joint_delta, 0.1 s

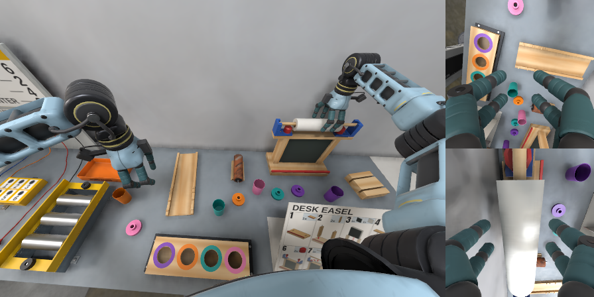R joints 95 64 -90 53 -90 95 4, 508 -558 297, 0 1 -100, -96 28 0, 75, tips 18 -46 131, 19 45 131, -19 45 131, -19 -46 131. L joints 97 46 -84 117 -80 97 71, 401 132 330, 0 -1 -100, 100 -1 0, 34, tips 19 25 131, 19 -25 131, -19 -25 131, -19 25 131. Torso joints 750. Base. Head -15 48. Camera 130 -22 689, 65 -17 -74, -25 -97 0

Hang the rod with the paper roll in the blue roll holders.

R555487512487481563499501t500500500i500501500m500501500r500499500 L500501500501500500500501t500500500i500500500m500500500r500501500 B500500500
